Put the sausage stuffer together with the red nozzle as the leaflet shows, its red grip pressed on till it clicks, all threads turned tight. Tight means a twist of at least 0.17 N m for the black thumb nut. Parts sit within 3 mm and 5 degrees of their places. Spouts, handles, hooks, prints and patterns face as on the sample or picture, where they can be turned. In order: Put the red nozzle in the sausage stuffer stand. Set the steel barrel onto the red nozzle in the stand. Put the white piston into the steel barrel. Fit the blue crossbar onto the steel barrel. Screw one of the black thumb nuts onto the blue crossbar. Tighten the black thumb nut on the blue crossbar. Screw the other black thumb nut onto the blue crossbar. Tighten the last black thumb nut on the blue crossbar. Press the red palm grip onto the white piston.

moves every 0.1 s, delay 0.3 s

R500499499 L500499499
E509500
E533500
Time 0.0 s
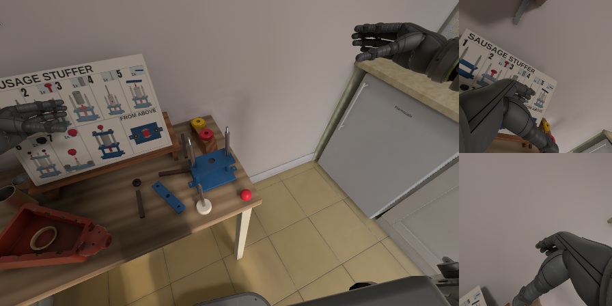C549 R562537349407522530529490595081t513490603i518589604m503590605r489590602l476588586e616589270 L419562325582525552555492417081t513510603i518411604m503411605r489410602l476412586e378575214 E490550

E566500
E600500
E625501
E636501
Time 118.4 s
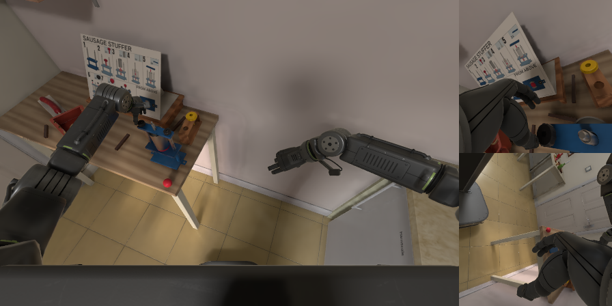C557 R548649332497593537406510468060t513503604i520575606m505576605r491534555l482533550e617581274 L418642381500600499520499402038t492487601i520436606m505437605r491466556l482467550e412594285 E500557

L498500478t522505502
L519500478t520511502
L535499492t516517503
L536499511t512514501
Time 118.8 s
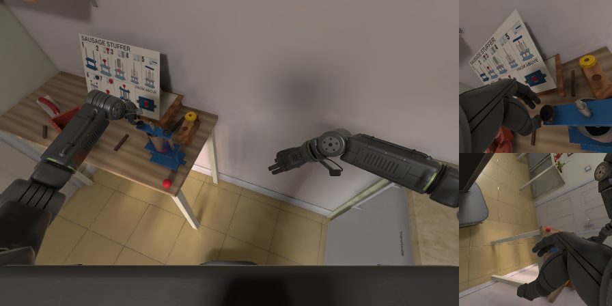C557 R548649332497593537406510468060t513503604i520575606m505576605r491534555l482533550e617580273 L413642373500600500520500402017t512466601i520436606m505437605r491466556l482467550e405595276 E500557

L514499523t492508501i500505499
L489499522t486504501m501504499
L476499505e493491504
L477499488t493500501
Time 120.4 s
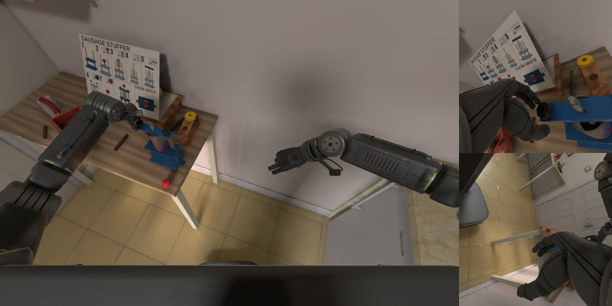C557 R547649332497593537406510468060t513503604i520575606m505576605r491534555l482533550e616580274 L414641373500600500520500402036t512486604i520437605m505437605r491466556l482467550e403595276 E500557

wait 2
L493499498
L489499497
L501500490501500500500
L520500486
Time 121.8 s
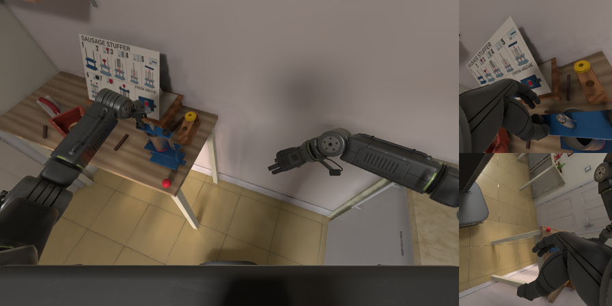C557 R547649332497593537406510468060t513503604i520575606m505576605r491534555l482533550e615580273 L418641376500600500520500402037t513486604i520437605m505436605r491466556l482467550e407596279 E500557

L530500493
L535500513
L517500523t501500500
L494498522i501505500
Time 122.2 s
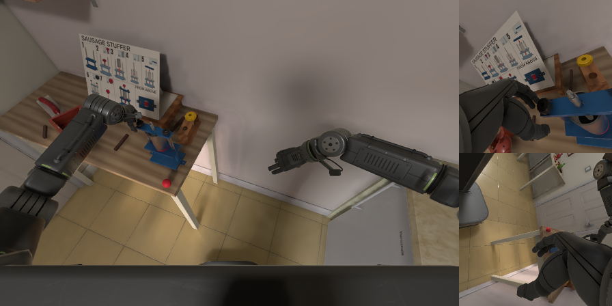C557 R548649332497593537406510468060t513503604i520575606m505576605r491534555l482533550e617580274 L416641370500600501521501402038t512485605i519432605m505437605r491466556l482467550e403596274 E500557

L472498504i501501500
L466498484
L485499473t496498499i500499500
L509500475t492498499
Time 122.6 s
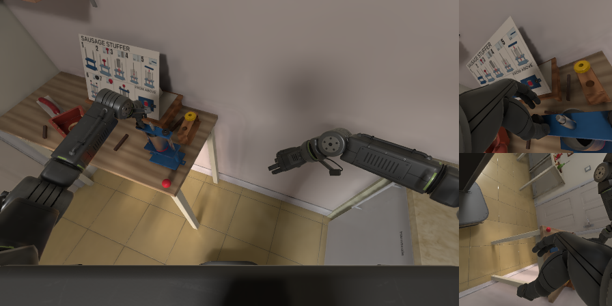C557 R547649332497593537406510468060t513503604i520575606m505576605r491534555l482533550e615580273 L418641376500600500520500402036t514486605i520437605m505436605r491466556l482467550e407596278 E500557

L531500494t498499500
L535500514
L517499523i501507499
L495498522i501504500
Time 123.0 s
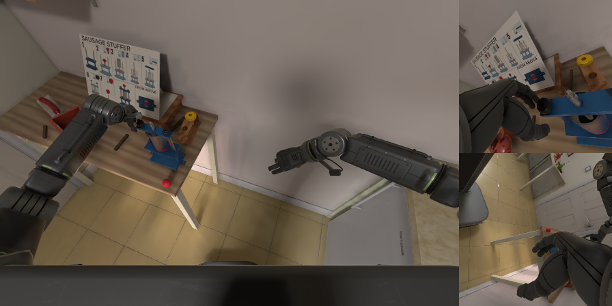C557 R548649332497593537406510468060t513503604i520575606m505576605r491534555l482533550e617580274 L416641370500600501521501402038t512485604i519432606m505437605r491466556l482467550e403596273 E500557

L479498505i500501500e494490504
L477499488
L483499483
Lt494499499
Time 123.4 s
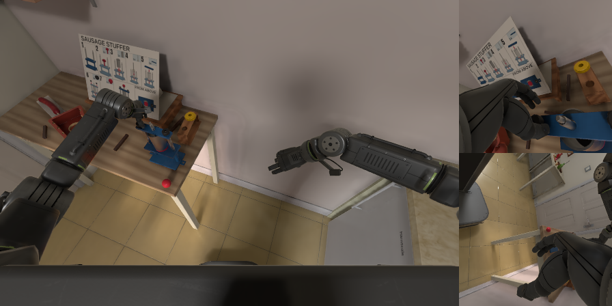C557 R547649332497593537406510468060t513503604i520575606m505576605r491534555l482533550e615580273 L418641376500600500520500402036t513485605i520437605m505436605r491466556l482467550e407597278 E500557

L497500494
Lt499500500
hold
Lt501500500
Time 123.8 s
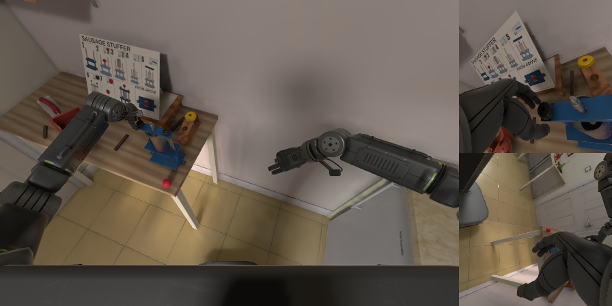C557 R547649332497593537406510468060t513503604i520575606m505576605r491534555l482533550e617581274 L414641373500600501520500402035t512485604i520437605m505437605r491466556l482467550e404595276 E500557

hold
hold
L498500498
hold
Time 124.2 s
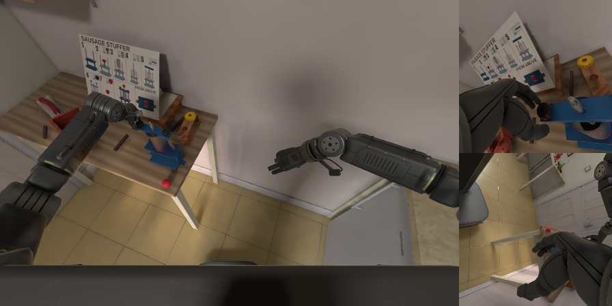C557 R547649332497593537406510468060t513503604i520575606m505576605r491534555l482533550e616580273 L414641372500600500520500402035t512485604i520437605m505437605r491466556l482467550e403595275 E500557

hold
L500499499
hold
hold
L506500500t500495500i500504500m500505500
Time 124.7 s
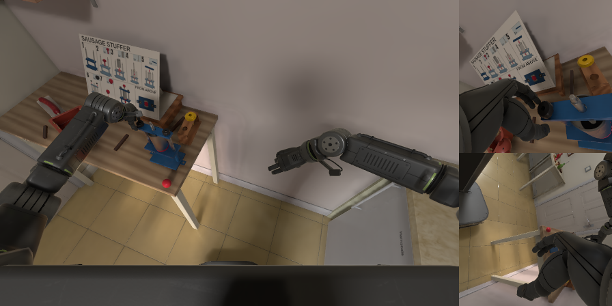C557 R547649332497593537406510468060t513503604i520575606m505576605r491534555l482533550e616580274 L414642372500600500520500402035t513485604i520437605m505437605r491466556l482467550e403595275 E500557

L511501501
L511501501i500504500m500505500
Lt500497500i500504500m500505500
Lt500497500i500505500m500505500
L501499499500501500500t500497500i500505500m500502500
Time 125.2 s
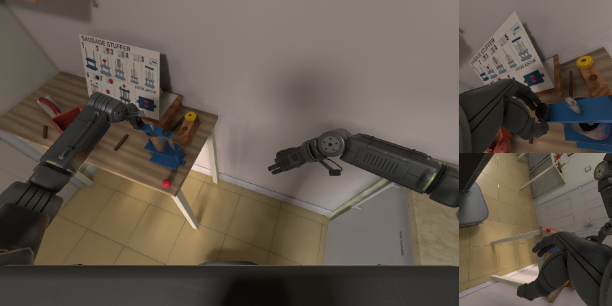C557 R547649332497593537406510468060t513503604i520575606m505576605r491534555l482533550e616581274 L416642373500600500520500402028t513481604i520440605m505441605r491466556l482467550e404596275 E500557

L500499498500503500500t500496500i500499500m500499500
L500499498500507500500t501490498i499505499m500506498r500500499l500500499
L500499498500513500500t502478493i498512496m500512495r500500497l500500498
L500499499500518500500t502479492i498514496m500513495
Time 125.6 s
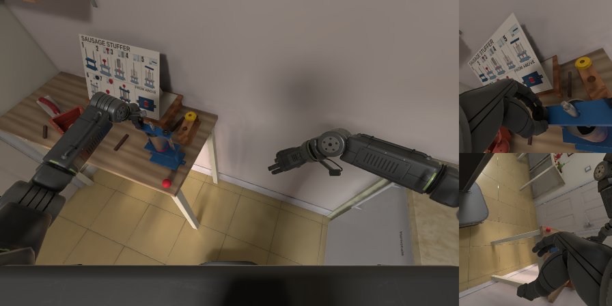C557 R547649332497593537406510468060t513503604i520575606m505576605r491534555l482533550e616580273 L417642373500600500520500402023t513479604i520443606m505444606r491466556l482467550e405596276 E500557

L500499499500522500500t501478492i499514496m500513495l501500498
L501499499500523499500t500477492i499515496m500513495r500500498l501500498
L501499499500524499500t499474489i498516495m500514494r500500498
L502499498500524499500t498471487i497518494m499515494r500500498l500500498
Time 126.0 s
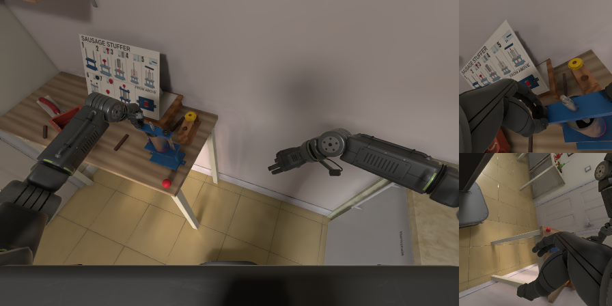C557 R547649332497593537406510468060t513503604i520575606m505576605r491534555l482533550e616580273 L417642373500600500505500400020t515477604i519443605m505445605r491466553l482467548e403595276 E500557

L502499498500524500500t497469486r500500498l500500498
L502499498501524500500r500500498
L502499498500524500500t495470486i499519493r500500498l500499498
L502499498500524500500
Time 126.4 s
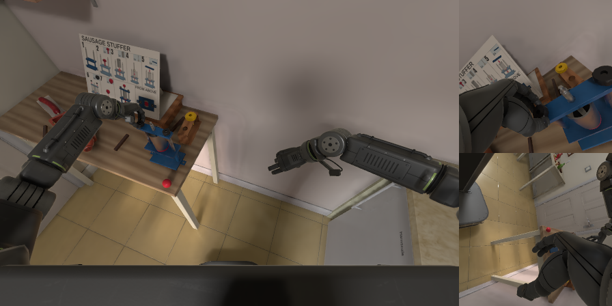C557 R547649332497593537406510468060t513503604i520575606m505576605r491534555l482533550e616580273 L417642373500600500479500402019t518476604i519443606m504447605r492467551l482467546e402592276 E500557

L502499498500520500500
L502499498500515500500t493470486r500499499l500499499
L503499497500511500500
L503499497500509500500
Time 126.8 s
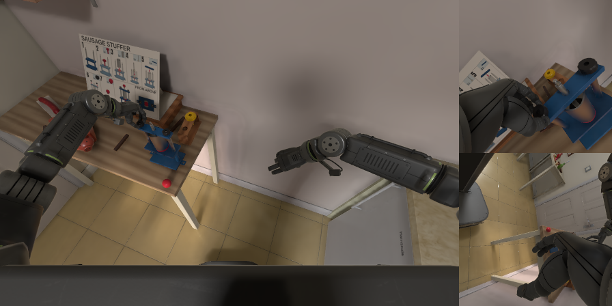C557 R547649332497593537406510468060t513503604i520575606m505576605r491534555l482533550e616580273 L417642373500600500455500411018t519476604i520443606m503448605r492467549l482466544e403591279 E500557

L503499497499509500500t492470486m502512494r500499499
L503499497499509500500
L503499497499509500500
L503499497500509500500t490470486r500499499
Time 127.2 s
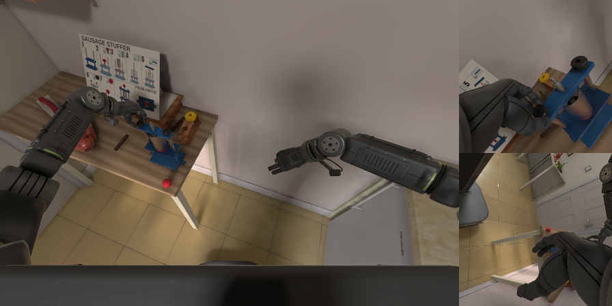C557 R547649332497593537406510468060t513503604i520575606m505576605r491534555l482533550e616580273 L417642373500600500444501417018t518476604i521443606m503449605r492466548l482465543e404590281 E500557

L503499496500509500500
L502499496500509500500
L502499496500509500500
L503499496499508500500t489470485
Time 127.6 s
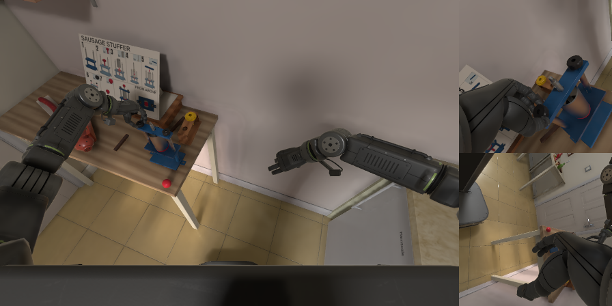C557 R547649332497593537406510468060t513503604i520575606m505576605r491534555l482533550e616580273 L417642373500600500437500423018t518476604i521444605m505447605r492465547l482465543e405589283 E500557

L503499496499506500500
hold
L501498498500500500500
hold
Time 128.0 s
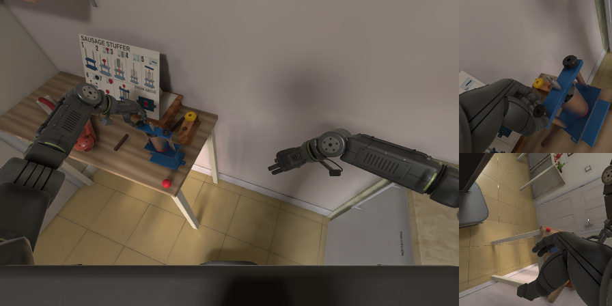C557 R547649332497593537406510468060t513503604i520575606m505576605r491534555l482533550e616580273 L417642373500600500431500428018t518476604i521444605m505447605r492464547l482465543e406588284 E500557

hold
hold
hold
L502498496t493471487i497516494m500511495
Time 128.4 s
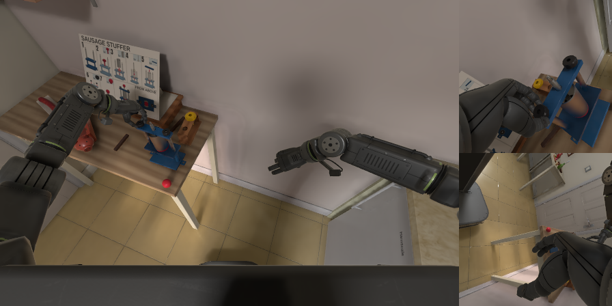C557 R547649332497593537406510468060t513503604i520575606m505576605r491534555l482533550e616580273 L417642373501600500431501428018t518477604i521444605m505447605r492464547l482465543e407588285 E500557

L504497496t495487496i499507498m500505498
Lt500501500i501500500m499500500
L504498496i501499500m500499500
Lt499501500i500498500m501498500
Lt498502500i500498500m501498500
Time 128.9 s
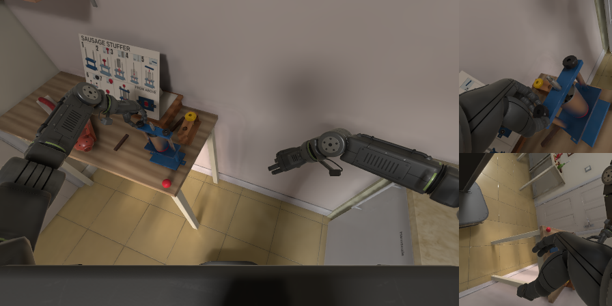C557 R547649332497593537406510468060t513503604i520575606m505576605r491534555l482533550e616580273 L417642373500600500431500428020t518477604i520443605m505447605r492464547l482465543e407588284 E500557

Lt498504500i500497500m501496500
Lt497507500i500494500m501490500r500500503l500501503
Lt496505500i499496499m501490499r500501503
Li499498500m501494500r500502506l500502505
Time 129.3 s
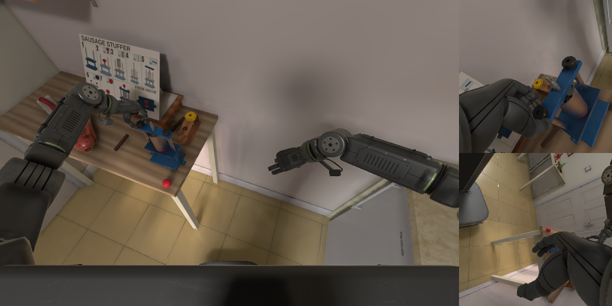C557 R547649332497593537406510468060t513503604i520575606m505576605r491534555l482533550e616580273 L417642373500600500430501428024t518480604i521441606m504444605r492464547l482465543e407588284 E500557

Lt497501500m500499500r500500504l500500503
Lr500500503l500500502
Lm500501500r500500502l501500501
Lm500501500r500501502l501501502
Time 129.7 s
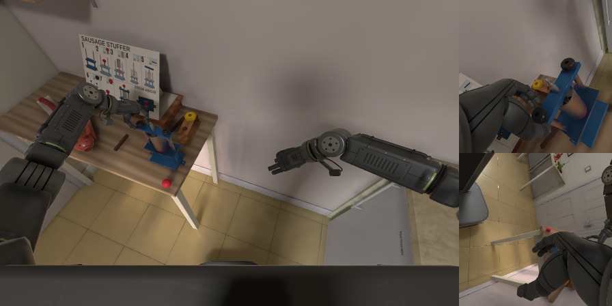C557 R547649332497593537406510468060t513503604i520575606m505576605r491534555l482533550e616580274 L417642373500600500430500428037t514485604i520436605m506435605r492466552l482467547e406588285 E500557

Lr500500502
Lr500500501
L501499499
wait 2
L500490498t500505500i500494500m500494500
L501479497t500511500i500489500m500489500
L504464493501497501500
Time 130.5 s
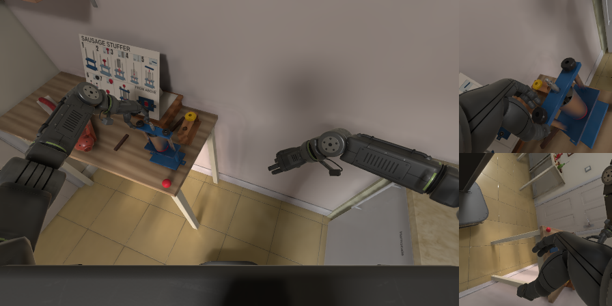C557 R547649332497593537406510468060t513503604i520575606m505576605r491534555l482533550e616580273 L417642373500600500430500428037t513486604i520436606m505436605r492466555l482467550e406588285 E500557

L509456487501495502500t500506500
L517459473501493503500
L523470458501492503500
L525487446501490503500
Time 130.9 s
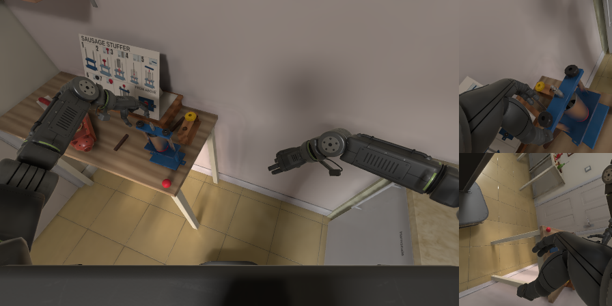C557 R547649332497593537406510468060t513503604i520575606m505576605r491534555l482533550e616580273 L418635372500600501431500427056t513495604i520426606m505426605r492466555l482467550e404587283 E500557

L524504439502489503500
L522520440502489503500
L520533445502489503500
L517546455502489503500
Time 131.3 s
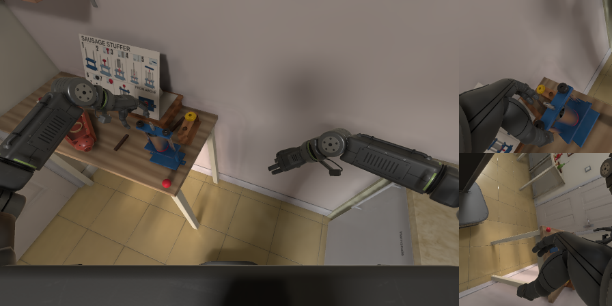C557 R547649332497593537406510468060t513503604i520575606m505576605r491534555l482533550e616580273 L425626360495600502439499421058t513496604i520426606m505426605r492466555l482467550e394586272 E500557

L515555464502489503500
L513562473502489503500
L512565479502490504500
L511566484503490504500
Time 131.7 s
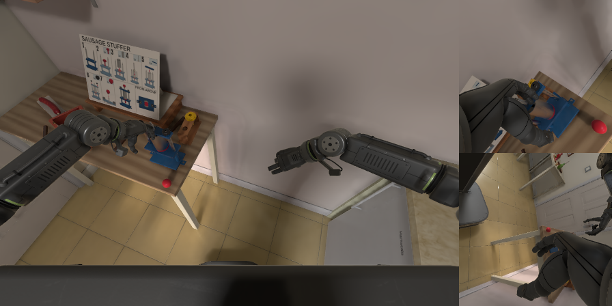C557 R547649332497593537406510468060t513503604i520575606m505576605r491534555l482533550e616581274 L431637344491599504450499413058t513496604i520426606m505426605r492466555l482467550e388588257 E500557

L511566487503491504500
L510566489503492503500
L509563491
L508552494501497501500
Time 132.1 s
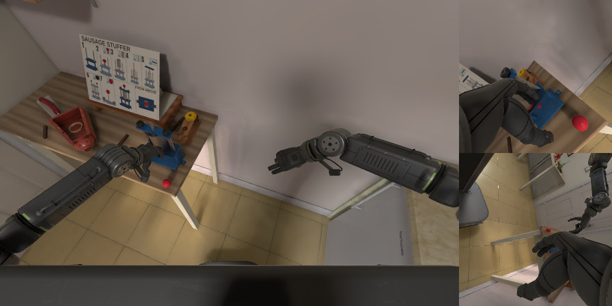C557 R547649332497593537406510468060t513503604i520575606m505576605r491534555l482533550e616581274 L435658337486599505461499408058t513496604i520426606m505425605r492466555l482467550e393598251 E500557

L506539496
L503522497
L501510498
hold
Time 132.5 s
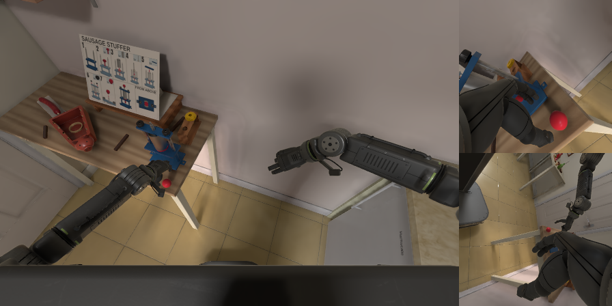C557 R547649332497593537406510468060t513503604i520575606m505576605r491534555l482533550e616581274 L437678335484599506466500406058t513496604i520426606m505425605r492466555l482467550e403608248 E500557

hold
hold
hold
hold
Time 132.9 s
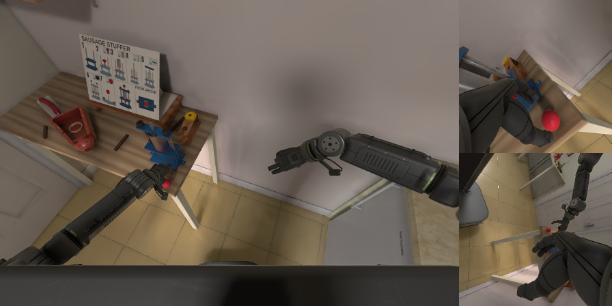C557 R547649332497593537406510468060t513503604i520575606m505576605r491534555l482533550e616581274 L438682334484599506467500406058t513496604i520426606m505425605r492466555l482467550e406611248 E500557

L500500500
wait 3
L498505500t500495500i500502500m500503500
L497512500t500493500i500504500m500505500
L496518500m500505500
L496522500t500495500i500504500m500505500
L497519500t500496500i500504500m500505500
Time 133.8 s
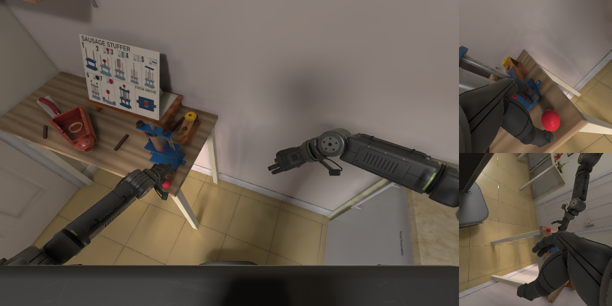C557 R547649332497593537406510468060t513503604i520575606m505576605r491534555l482533550e616581274 L438683335484599506467500406057t513495604i520426606m505426605r492466555l482467550e406611248 E500557

L497515500t500496500i500505500m500505500
L499509500t500496500i500505500m500505500
Lt500496500i500505500m500505500
Lt500496500i500506500m500505500
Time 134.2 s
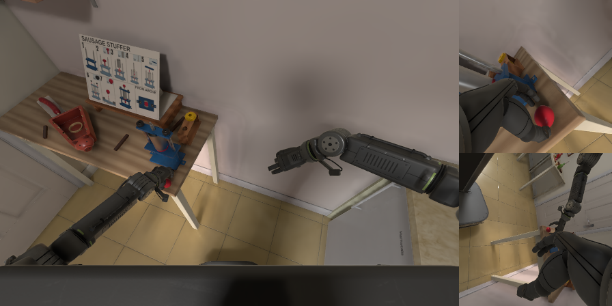C557 R547649332497593537406510468060t513503604i520575606m505576605r491534555l482533550e616581274 L437689335484599506467500406044t513488604i520431606m505433605r492466555l482467550e409612249 E500557

Li500506500m500505500
Lt500502500i500506500m500499500
Lt500497499i500502499m500502499
L499499499t501488498i499504499m500504499r500500499l500500499
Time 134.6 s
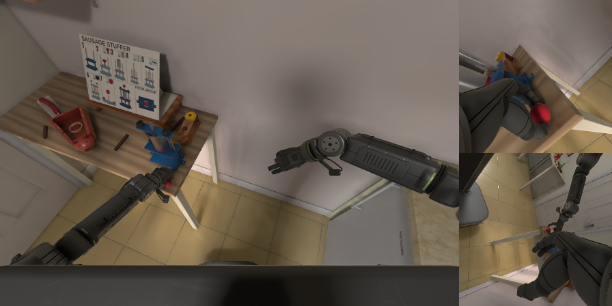C557 R547649332497593537406510468060t513503604i520575606m505576605r491534555l482533550e616581274 L436691335484599506467500406034t513484604i520437606m505438605r492466555l482467550e410613250 E500557

L499497499t501484497i499504498m500506498r500500497l500500498
L500492499t501488498i499504499m500505499l501500498
L500488498t501488498i499506499m500506498l501500498
L500485498i499507499r500500498l501500498
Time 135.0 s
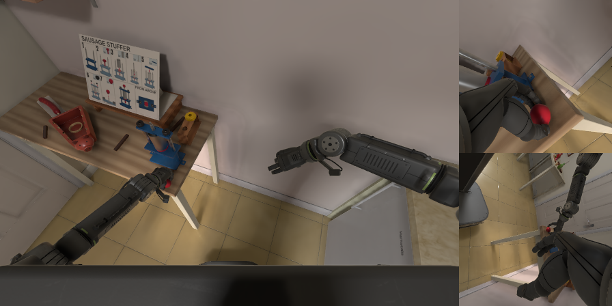C557 R547649332497593537406510468060t513503604i520575606m505576605r491534555l482533550e616581274 L436691335484599506467500406032t513485604i520440605m505439605r492466555l482467550e410613250 E500557

L500486499r500500498l500500498
L500490499t500487498r500500498l500500498
L500494500m500506498r499500498l500500498
Lt501486497r499500498
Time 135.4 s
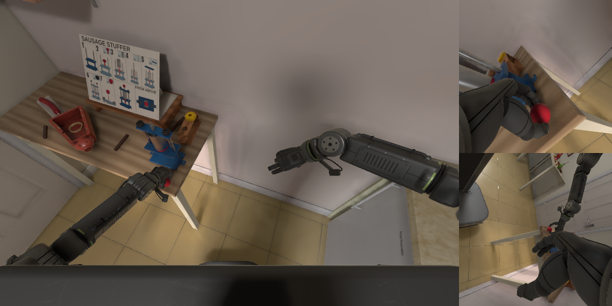C557 R547649332497593537406510468060t513503604i520575606m505576605r491534555l482533550e616581274 L436688335484599506467500406031t513483604i520439605m505439605r492466552l483467547e408612249 E500557

Lm500507498r500500498l500499499
L500499499r500499498l500499499
Lt501486497i499508499
L500494499500501501500t501485497l500499499
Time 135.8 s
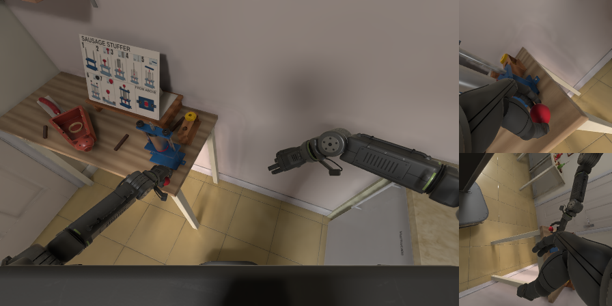C557 R547649332497593537406510468060t513503604i520575606m505576605r491534555l482533550e616581274 L436686335484599506467500406031t513483604i520440605m505439605r492466549l482467545e407611249 E500557

L500485499500502500500i499508498r500499499
L500471500500505500500m500508498
L499455502500508499500t501484496r500499499l500499499e472476506
L499443505500511499500i499508498e467468510
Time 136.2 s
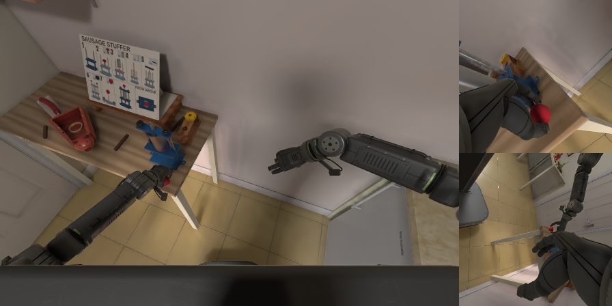C557 R547649332497593537406510468060t513503604i520575606m505576605r491534555l482533550e616581274 L436686335484598506467500406031t513483604i520440606m505439605r492465548l482466544e407611249 E500557

L498435508500514499500t501483496e466463514
L498432512500515499500e469461518
L497432516500516500500
L497433520500517500500
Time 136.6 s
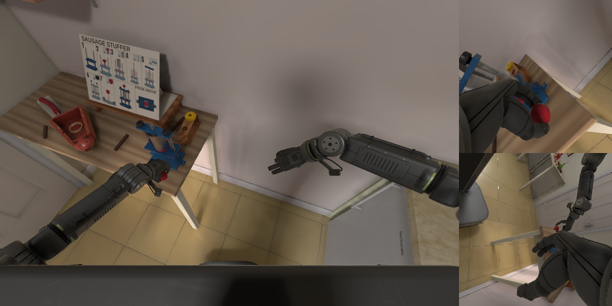C557 R547649332497593537406510468060t513503604i520575606m505576605r491534555l482533550e616581274 L436673336484598507460500409031t513483604i520440605m506440605r492464547l482465542e400605250 E500557

L497434524500517500500
L496437529500517500500
L495441536500516500500
L494450543499515500500
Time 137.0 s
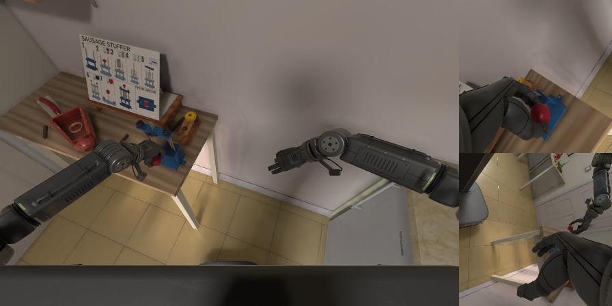C557 R547649332497593537406510468060t513503604i520575606m505576605r491534555l482533550e616581274 L435652341486598510444500417031t513483604i520440605m506439605r492464547l482465542e390593256 E500557

L493462551499513499500
L493477549500510499500
L493491541
L495500527501503500500
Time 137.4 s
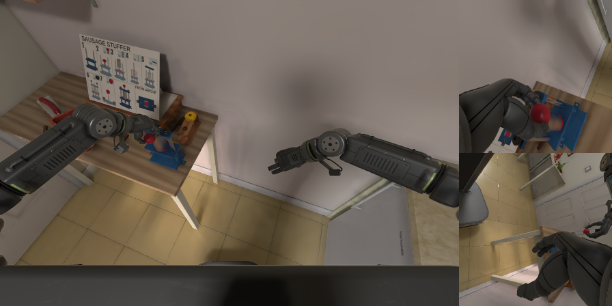C557 R547649332497593537406510468060t513503604i520575606m505576605r491534555l482533550e616581274 L434632353487598512430500429031t513483604i520440605m506439605r492464547l482465542e389585265 E500557

hold
hold
hold
hold
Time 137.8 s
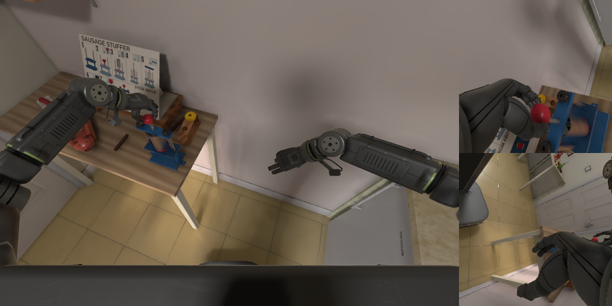C557 R547649332497593537406510468060t513503604i520575606m505576605r491534555l482533550e616580273 L431627367490599512424500435031t513483604i520440605m506439605r492464547l482465542e396585276 E500557

hold
hold
L499500500
L499501500
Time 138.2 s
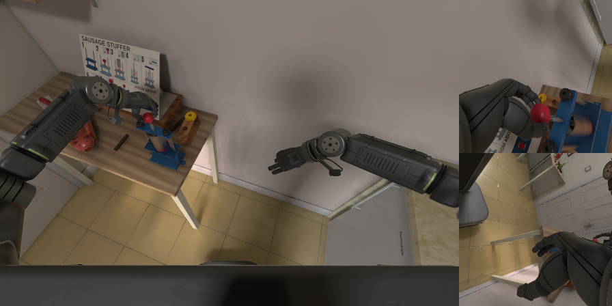C557 R547649332497593537406510468060t513503604i520575606m505576605r491534555l482533550e616580274 L431628368489599513424500436031t513483604i520440605m506439605r492464547l482465542e397585278 E500557

L499502499
L499504499
L500505499m499509497
L500506499
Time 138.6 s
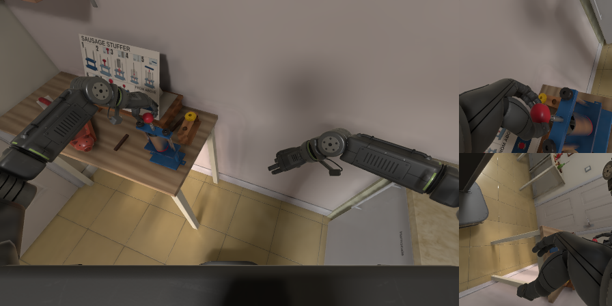C557 R547649332497593537406510468060t513503604i520575606m505576605r491534555l482533550e616580273 L430628369489599513424500435031t513483604i520440605m506439605r492464547l482465542e397585278 E500557

L501506498
L500507498500500501500
L500499499500500500500
hold
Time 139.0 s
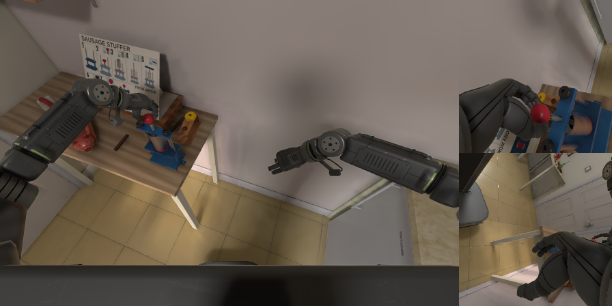C557 R547649332497593537406510468060t513503604i520575606m505576605r491534555l482533550e616581274 L430630369489599513424500435030t513483604i520440605m505440605r492464547l482465542e397585278 E500557

L500499500500500500500
hold
hold
hold
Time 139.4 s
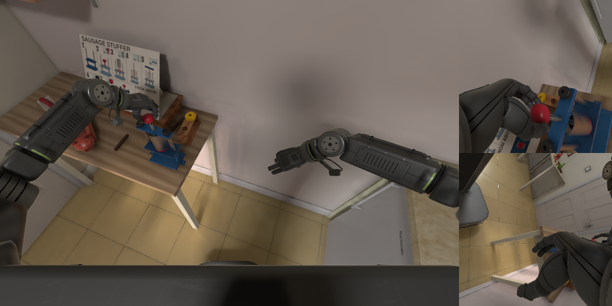C557 R547649332497593537406510468060t513503604i520575606m505576605r491534555l482533550e616581274 L430630369489599513424500435030t512483604i520440605m504440605r492464547l482465542e397586278 E500557

L500499498
L501498497
L501498496
hold
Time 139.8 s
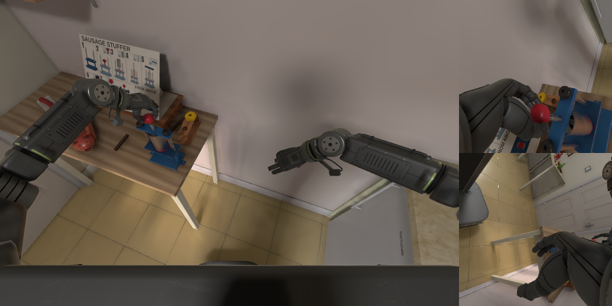C557 R547649332497593537406510468060t513503604i520575606m505576605r491534555l482533550e616581274 L430630369489598513424500435030t513483604i520440605m504440605r492464547l482465542e397585278 E500557

L500500497
L500502498
L500505499
L500506499
